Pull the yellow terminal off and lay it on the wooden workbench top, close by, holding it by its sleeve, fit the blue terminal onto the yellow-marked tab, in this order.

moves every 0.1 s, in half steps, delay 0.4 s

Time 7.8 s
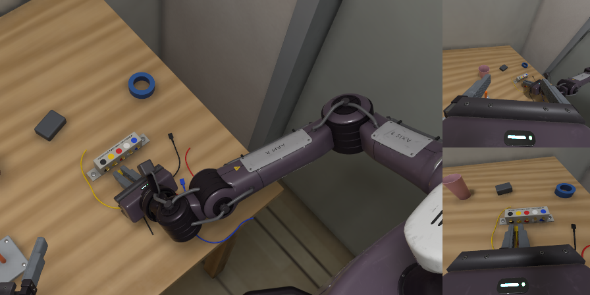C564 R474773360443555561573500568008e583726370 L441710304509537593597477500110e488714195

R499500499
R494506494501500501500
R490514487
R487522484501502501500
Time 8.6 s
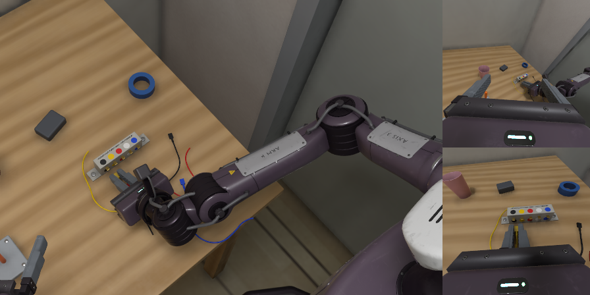C564 R473775359443555562574500568008e581726369 L441710304509537593597477500110e488714196

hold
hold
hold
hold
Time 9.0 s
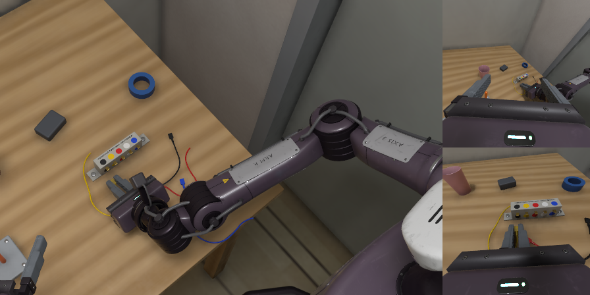C564 R471779357444554563574499567008e578726366 L441710304509537593597477500110e488714196

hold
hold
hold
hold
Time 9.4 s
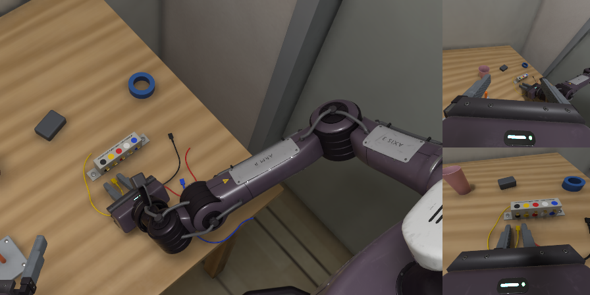C564 R471779357444554563574499567022e578726366 L441710304509537593597477500110e488714196

R503488500
R504474499
R506454497499502501500
R510438496499504501500
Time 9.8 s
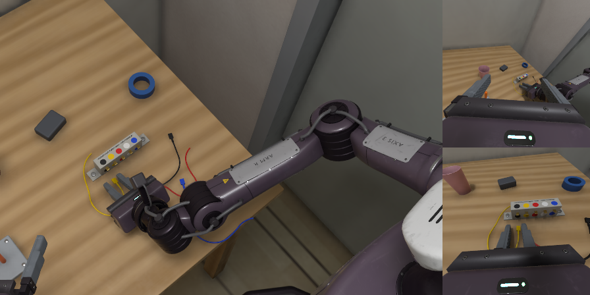C564 R471779357444554563574499567022e578726366 L441710304509537593597477500110e488714196

R530440496500510500500
R552454496499518499500
R576474497497526497500
R595492499496532499500
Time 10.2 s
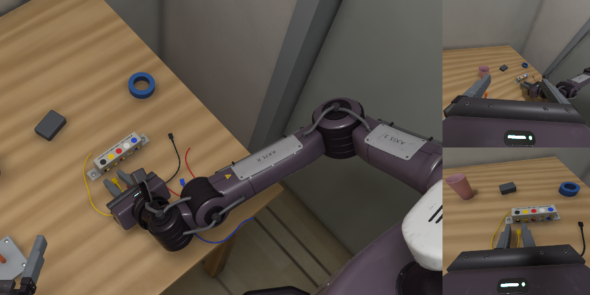C564 R472772356444554563575500566022e579726367 L441710304509537593597477500110e488714196

R602498500496534499500e531518506
R599504497497532497500e528514506
R582518500497526497500e523514503
R561532504497520497500e518512501
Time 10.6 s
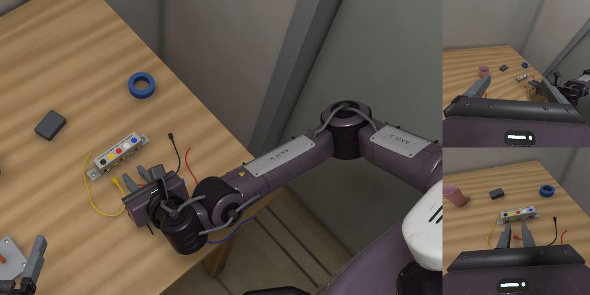C564 R482764356453556568582500557022e583729368 L441710304509537593597477499110e488714196

R541542507499516499500
R527542507499510499500
R514530506
R507516501500502500500
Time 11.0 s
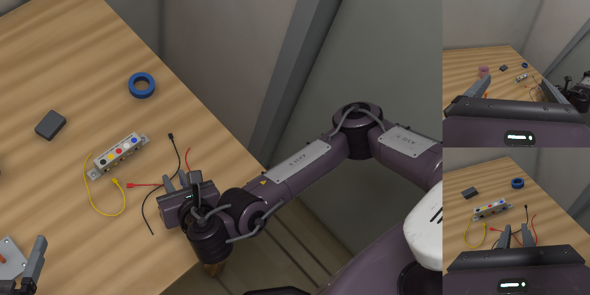C564 R502765356469558575593501537022e590732370 L441710304509537593597477500110e488714196

R503506500
hold
hold
R503498500
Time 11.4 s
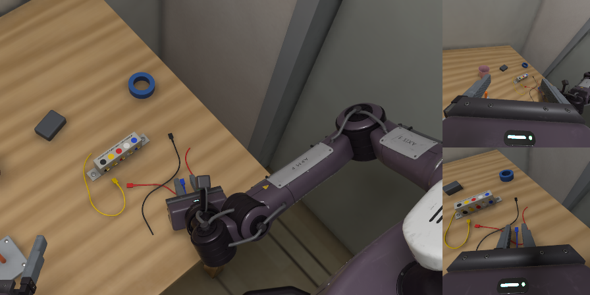C564 R508773357476560577595500530022e593734370 L441710304509537593597477500110e488714196

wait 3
R501508501500500500494
R500516503
R500518503
R501514501
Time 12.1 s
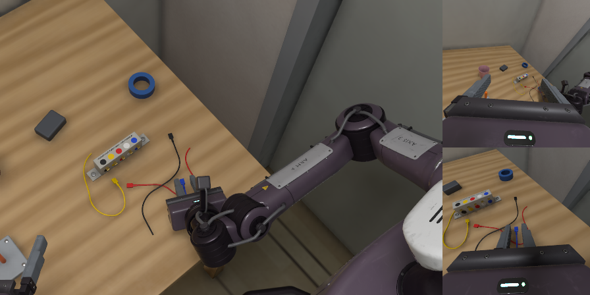C564 R508774357476560577596500530022e593734370 L441710304509537593597477500110e488714196

R501512499
R501510499
hold
hold
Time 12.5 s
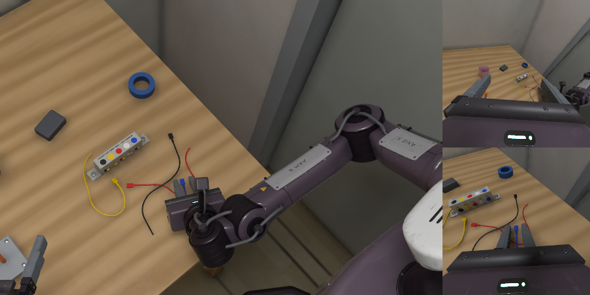C564 R508777358477560577596500529022e593734370 L441710304509537593597477500110e488714196

hold
R503502500500500500492
hold
hold
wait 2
